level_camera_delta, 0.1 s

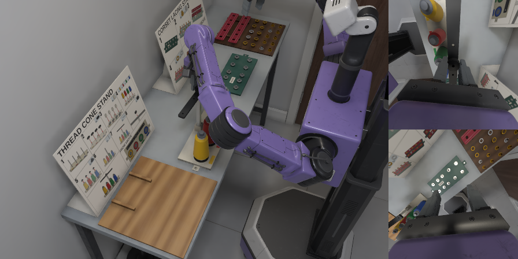R 225 820 1367, -10 99 14, 79 0 61, 64. L 13 905 997, 0 100 0, -79 0 61, 28. Base. Camera 1131, 0 75 66, 100 0 0

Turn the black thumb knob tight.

R500500500 L500500500500502500496
